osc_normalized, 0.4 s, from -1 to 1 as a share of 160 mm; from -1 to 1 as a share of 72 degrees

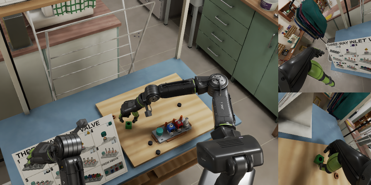R 520 -321 67, 2 1 -100, 91 42 2, 25, tips 14 19 124, 15 75 125, 6 43 74, -10 40 66, -22 39 59. L 567 164 371, 0 0 -100, -100 0 0, 96, tips 15 12 123, 21 -106 124, 4 -106 125, -13 -107 122, -28 -104 102. Base. Camera 112 527 1287, 26 -63 -73, -91 -42 3

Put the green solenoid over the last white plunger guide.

[-0.006, 0.003, -0.109, 0.002, 0.002, -0.012, 0.60, -0.001, 0.026, 0.000, 0.000, -0.030, 0.000, 0.000, 0.000, 0.000, 0.000, 0.000, 0.000, 0.000, 0.000, 0.000, 0.000, 0.000, 0.000, 0.000, 0.000, 0.000, -1.00, 0.000, 0.000, 0.000, 0.000, 0.000, 0.000, 0.000, 0.000, 0.000, 0.000, 0.000, 0.000, 0.000, 0.000, 0.000, 0.000, 0.000, 0.000]
